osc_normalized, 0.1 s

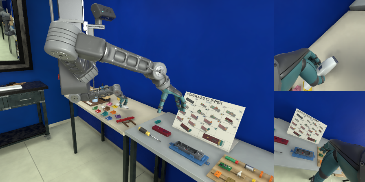R 392 -509 1217, 0 0 -100, 100 0 0, 96, tips 15 -12 123, 21 106 124, 4 106 125, -13 107 122. L 415 285 920, -10 19 -98, -87 -49 -1, 27, tips 15 -26 124, 24 -68 125, 6 -68 125, -10 -43 56. Base. Camera -50 -1126 1534, 38 88 -30, 92 -39 3

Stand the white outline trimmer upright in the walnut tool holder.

[0.000, 0.000, 0.000, 0.000, 0.000, 0.000, -1.00, 0.000, 0.000, 0.000, 0.000, 0.000, 0.000, 0.000, 0.000, 0.000, 0.000, 0.000, 0.000, 0.025, 0.113, 0.088, -0.027, -0.029, 0.055, 0.74, 0.000, 0.000, 0.000, 0.000, 0.000, 0.000, 0.000, 0.000, 0.000, 0.000, 0.000, 0.000, 0.000, 0.000, 0.000]
